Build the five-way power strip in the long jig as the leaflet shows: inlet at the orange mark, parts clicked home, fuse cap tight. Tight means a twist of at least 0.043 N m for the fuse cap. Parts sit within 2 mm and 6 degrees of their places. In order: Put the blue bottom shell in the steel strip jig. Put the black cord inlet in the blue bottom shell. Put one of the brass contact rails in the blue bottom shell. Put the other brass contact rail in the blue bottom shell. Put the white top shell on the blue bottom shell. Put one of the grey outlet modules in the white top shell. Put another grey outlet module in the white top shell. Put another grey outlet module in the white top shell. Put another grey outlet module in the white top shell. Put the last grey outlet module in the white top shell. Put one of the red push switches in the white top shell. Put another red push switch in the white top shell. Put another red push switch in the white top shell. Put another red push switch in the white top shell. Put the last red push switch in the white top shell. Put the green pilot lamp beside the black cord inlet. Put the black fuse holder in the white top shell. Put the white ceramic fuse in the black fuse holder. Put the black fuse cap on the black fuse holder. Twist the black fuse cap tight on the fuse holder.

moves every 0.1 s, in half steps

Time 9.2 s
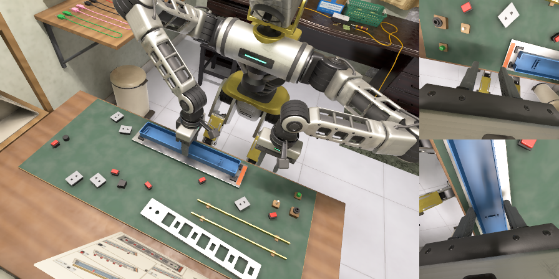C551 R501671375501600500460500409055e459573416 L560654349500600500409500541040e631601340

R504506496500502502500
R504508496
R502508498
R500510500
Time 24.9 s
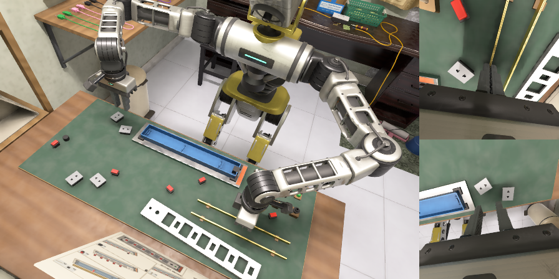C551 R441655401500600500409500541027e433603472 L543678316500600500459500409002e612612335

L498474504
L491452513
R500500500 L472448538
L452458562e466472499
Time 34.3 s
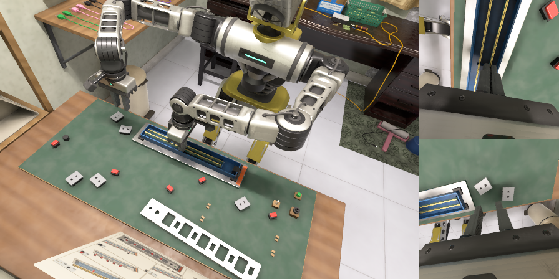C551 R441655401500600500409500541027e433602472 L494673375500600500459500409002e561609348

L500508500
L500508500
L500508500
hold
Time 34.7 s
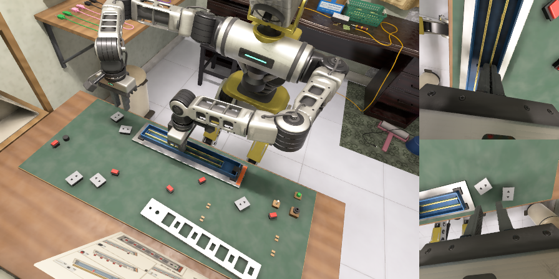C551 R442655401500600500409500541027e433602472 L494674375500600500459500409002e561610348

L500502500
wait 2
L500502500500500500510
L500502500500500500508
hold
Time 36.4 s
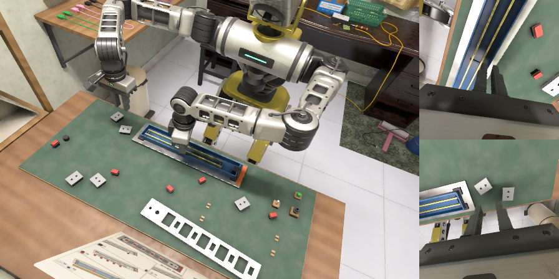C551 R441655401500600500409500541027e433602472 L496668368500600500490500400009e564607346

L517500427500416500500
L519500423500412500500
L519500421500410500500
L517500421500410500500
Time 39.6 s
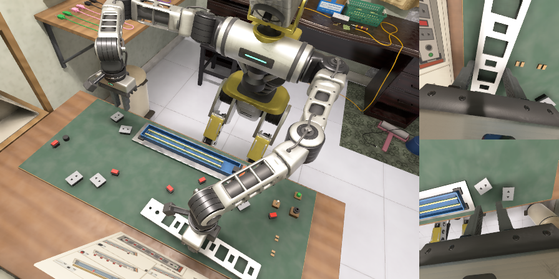C551 R441655401500600500409500541027e433602472 L511678302500600500549500587055e570614343

hold
L500486502500502500500
L502462504500506500500
L506450519500516500500
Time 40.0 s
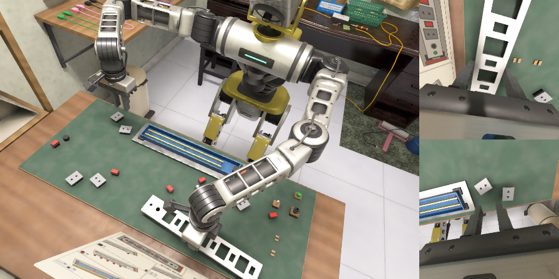C551 R441655401500600500409500541027e433602472 L511673303500600500552500586055e571612342

Re500502500 L512454547500534500500e550460476
L516464568500548500500
L513474577502554500500
L507484577502556498500
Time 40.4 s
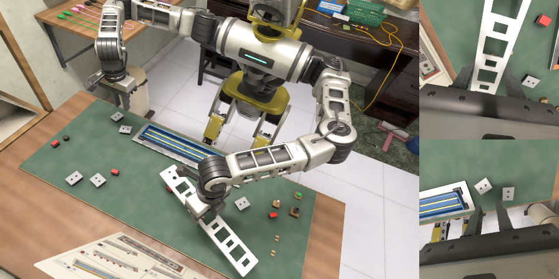C551 R442655401500600500409500541027e433603472 L514666317500600500579501562055e582605338

L504492571502556498500
L500496564502554500500
L499496558500554500500
L495498550500554500500
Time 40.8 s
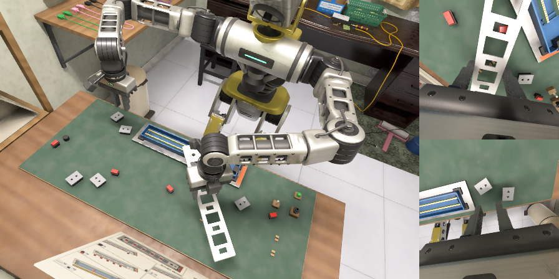C551 R441655401500600500409500541027e433603472 L514665331500600499597500524055e586603337

L490500543502554500500
L487500537502554500500
L485500531500554500500
L482500522500554500500
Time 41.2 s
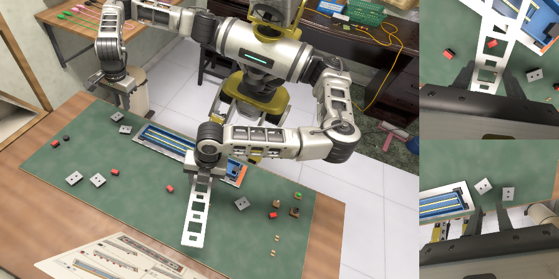C551 R441655401500600500409500541027e433603472 L512665338500600500599500488055e584604337

L479500514500552500500
L477500512500552500500
L478500518500554500500
L484500525500554500500
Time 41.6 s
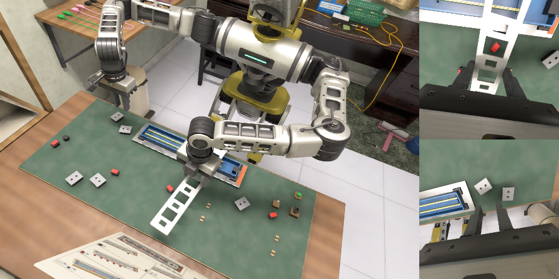C551 R441655401500600500409500541027e433603472 L506665342500600500583500445055e579604339

L487500531500554500500
L489500537500554500500
L490500543500554500500
L492500545500554500500
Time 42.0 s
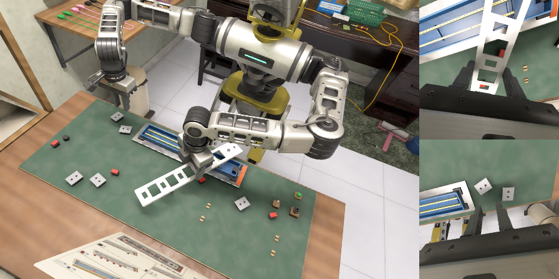C551 R441655401500600500409500541027e433603472 L504665351500600500554500416055e575605340

L494500546500554500500
L494500548502554500500
L493500550502552500500
L493498550500552500500
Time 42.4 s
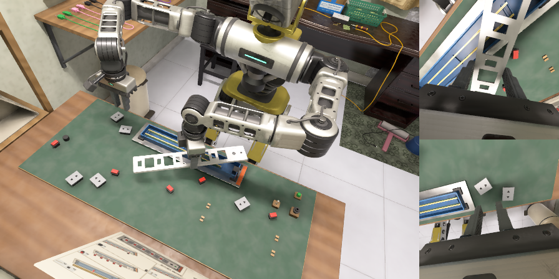C551 R441655401500600500409500541027e433603472 L503665360500600500520500402055e572605341

L494498548500554500500
L494500546500554500500
L494504548500554500500
L494510540500548500500
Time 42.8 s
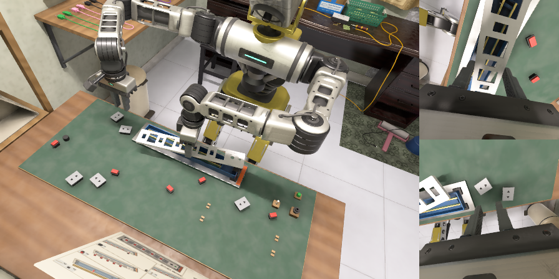C551 R441655401500600500409500541027e433603472 L502665370500600500479500402055e568605344

L495520528500538500500
L499520514502526500500
L499510506
L500502500500502500500
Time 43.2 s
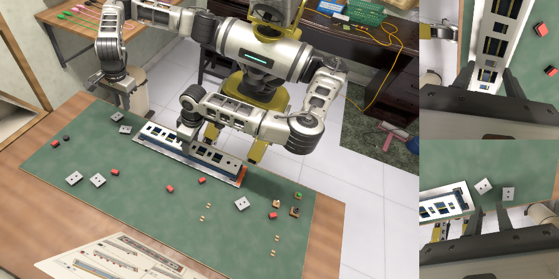C551 R441655401500600500409500541027e433603472 L501669374500600500459500409055e566607345

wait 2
L500502500
L500506502
L500508502
L500506500
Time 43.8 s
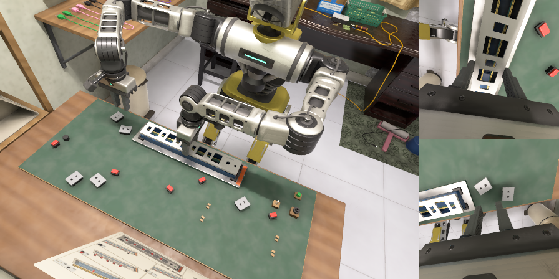C551 R441655401500600500409500541027e433603472 L501670375500600500459500409055e566608345

L502506500
L502508500
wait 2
L500512500
L500520500
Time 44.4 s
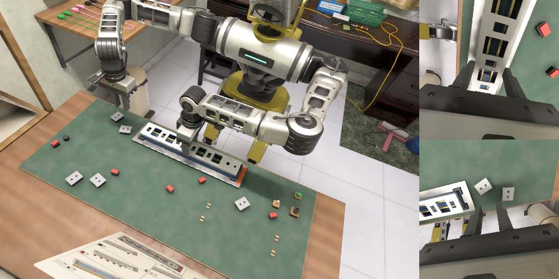C551 R442655401500600500409500541027e433603472 L501670374500600500459500409055e566608345

L500526500
L500532500
L502532500
L502530500
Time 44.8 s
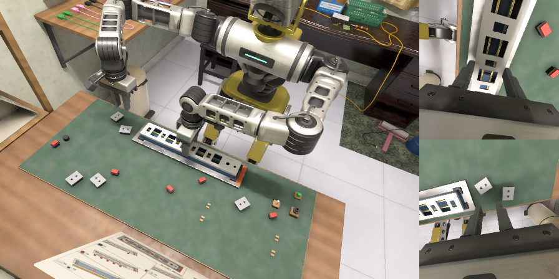C551 R442655401500600500409500541027e433603472 L501671374500600500459500409055e566608345

L502518500
L502508500
L502504500
hold
L502502500
L502500500
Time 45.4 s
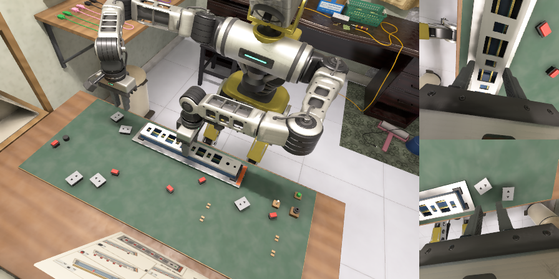C551 R441655401500600500409500541027e433603472 L501671374500600500459500409055e566608345

L502498500
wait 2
L500500500
L502502500500500500513
hold
L500502500
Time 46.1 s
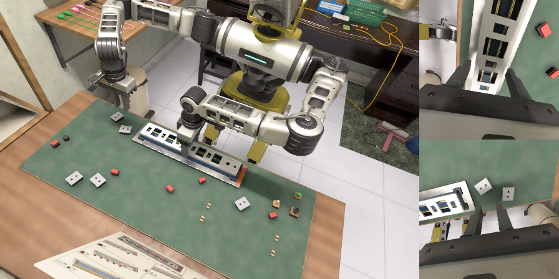C551 R442655401500600500409500541027e433603472 L501671374500600500459500409068e566608344

hold
L500496500
L507476493500504500500
L518456480500510500500
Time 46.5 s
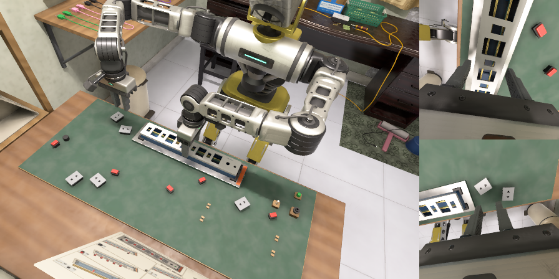C551 R441655401500600500409500541027e433603472 L502667373500600500457500410068e567607344

L542462456500518500500
L564480434500524500500
L573494422500528500500
L575498420500528498488
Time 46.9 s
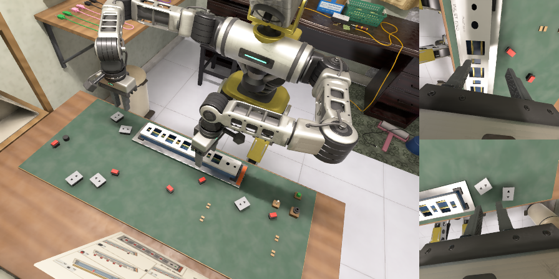C551 R442655401500600500409500541027e433603472 L514663361499600500443499418068e582605338

L575500420500528498500
L575502420500528500500e592498486
L575504420500526500500e585494494
L575506422500526498500e578498499
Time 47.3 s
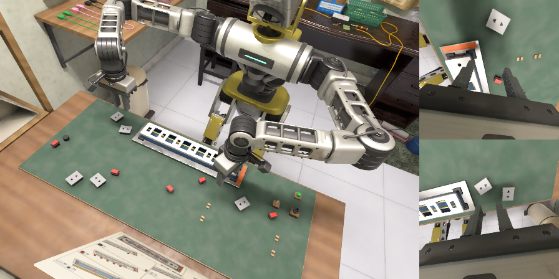C551 R442655401500600500409500541027e433603472 L532664341500600500426500433056e602604334

Re500494502 L569516426500526498500e570512502
L560528435500526500500e562520504
L542540458498520500500e538518503
L522544478498514500500
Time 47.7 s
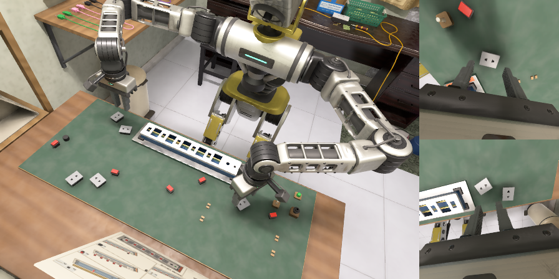C551 R442655401500600500409500541027e433602472 L544671330500600500416500446056e615608335

L507526491
L502508496500502500500
hold
L500500502
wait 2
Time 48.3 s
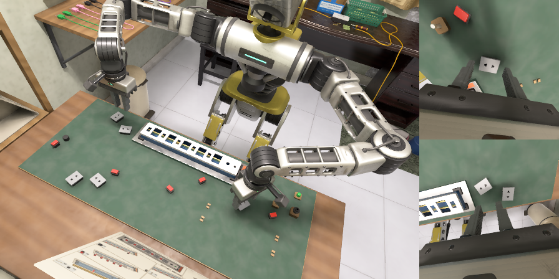C551 R441655401500600500409500541027e433602472 L544673329500600500415500448056e616609335

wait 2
L498500502
hold
L500500500
hold
L500508500
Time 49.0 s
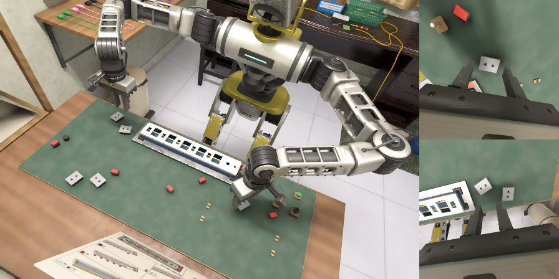C551 R441655401500600500409500541027e433602472 L544673329500600500415500448056e616609335

L498524502
L498526502
L500514500
L500504500
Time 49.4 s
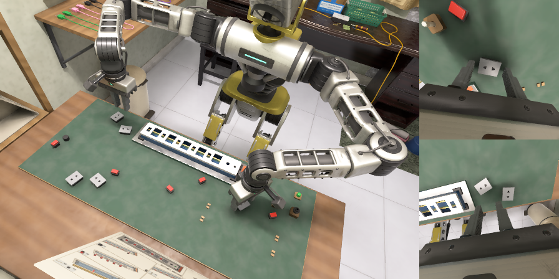C551 R441655401500600500409500541027e433602472 L544677329500600500415500448056e615611335

hold
hold
L500500500500500500460
L500500500500500500460
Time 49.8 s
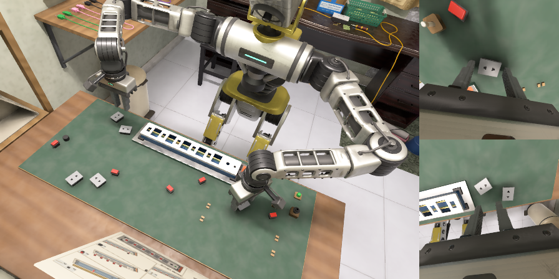C551 R441655401500600500409500541027e433602472 L544677329500600500415500448055e615611335

L500500500500500500460
L500500500500500500490
L500496500500500500490
L498476504500494500490
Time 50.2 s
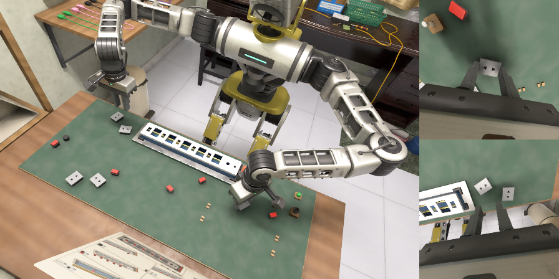C551 R441655401500600500409500541027e433602472 L544676329500600500415500448039e615611335

L493454509500486500500
L483444529500476500500
L471446552500470498500
L460458567500468498500
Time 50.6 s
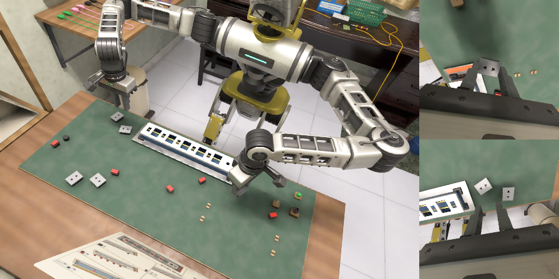C551 R442655401500600500409500541027e433602472 L539665337500600500426500432039e612606335

L457474574500466500500
L455486578500466500500
L455494580500468500500e438484502
L455498576502468500500e439486505
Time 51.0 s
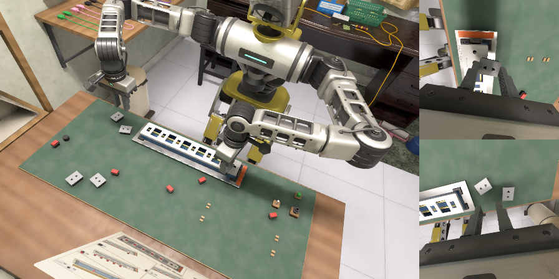C551 R442655401500600500409500541027e433602472 L530662353501600499443500418039e600603335

L460504569502470502500e441500507
L471516550500476502500
L483524531500484500500
L493516513
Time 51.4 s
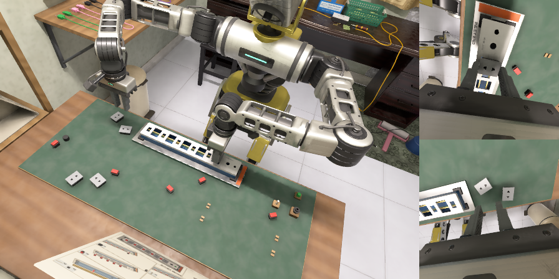C551 R441655401500600500409500541027e433602472 L524665364500600500459500409039e590604336

hold
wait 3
L502502498
hold
hold
